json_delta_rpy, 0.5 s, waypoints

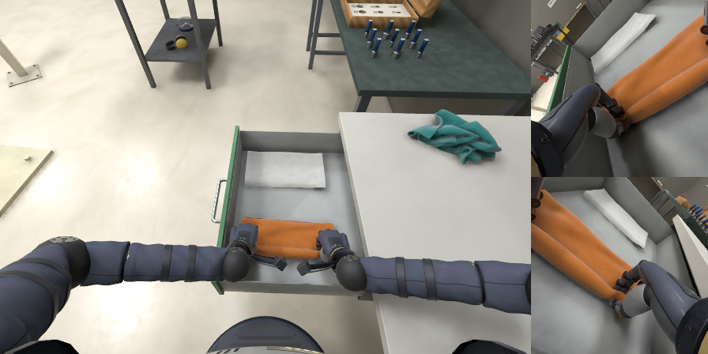R 387 -169 663, 6 0 -100, 100 3 6, 14, tips 16 27 125, 21 56 126, 4 55 125, -13 50 122, -28 51 110. L 404 42 664, 5 -1 -100, -99 11 -5, 8, tips 15 -29 125, 21 -51 126, 4 -53 126, -13 -48 122, -28 -49 109. Base. Head 0 54. Camera 122 0 1408, 59 0 -81, 0 -100 0

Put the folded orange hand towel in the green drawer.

{"right": {"position": {"x": 10.6, "y": -3.5, "z": 33.3}, "rotation": {"roll": -0.5, "pitch": 0.8, "yaw": 0.0}, "grip": 0.00, "thumb": {"thumb_x": 4.1, "thumb_y": 43.2, "thumb_z": -19.6}, "index": {"index_x": -1.6, "index_y": -23.5, "index_z": -10.3}, "middle": {"middle_x": 0.9, "middle_y": -13.6, "middle_z": -5.7}, "ring": {"ring_x": 0.0, "ring_y": -3.3, "ring_z": -0.1}, "little": {"little_x": 1.0, "little_y": -2.1, "little_z": 0.0}}, "left": {"position": {"x": 8.1, "y": 2.3, "z": 33.2}, "rotation": {"roll": 0.2, "pitch": 0.3, "yaw": 0.1}, "grip": 0.00, "thumb": {"thumb_x": 4.8, "thumb_y": -45.2, "thumb_z": -21.1}, "index": {"index_x": -2.0, "index_y": 22.9, "index_z": -11.0}, "middle": {"middle_x": 0.8, "middle_y": 13.6, "middle_z": -6.0}, "ring": {"ring_x": 0.2, "ring_y": 1.0, "ring_z": -0.5}, "little": {"little_x": 0.5, "little_y": -0.3, "little_z": -0.1}}, "head": {"pan": 0.0, "tilt": -0.1}}
